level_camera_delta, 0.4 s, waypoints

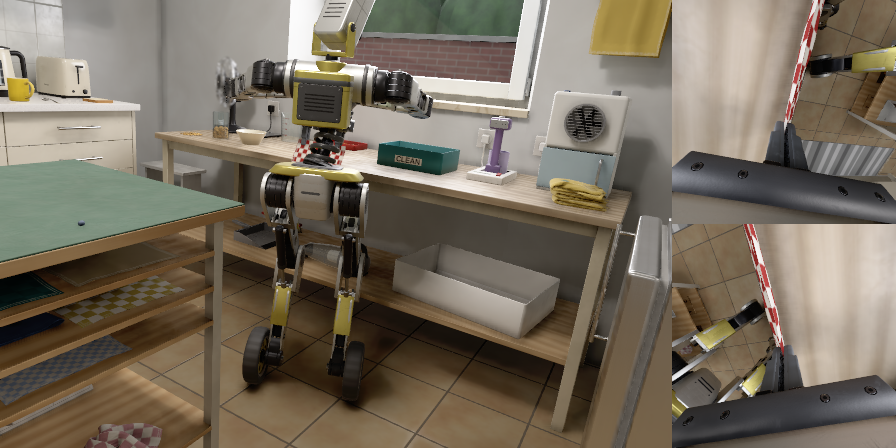R 29 270 2017, -12 98 -13, 52 17 83, 3. L -109 269 2105, -8 98 -15, -53 -17 -83, 3. Base. Camera 1121, 2 28 96, 100 -8 0

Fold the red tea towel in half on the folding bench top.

R518514529494500503502 L518513528495500505501 B500500500
